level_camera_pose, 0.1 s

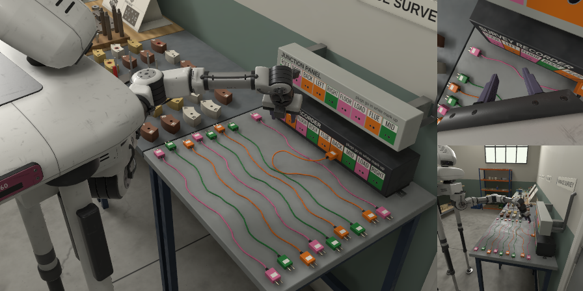R 206 839 1258, 16 86 48, 95 -1 -31, 51. Base. Camera 941, 0 60 80, 100 0 0
R551710564516586548595499469051 B500500500

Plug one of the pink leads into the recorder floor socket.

R544710573507586550599500485051
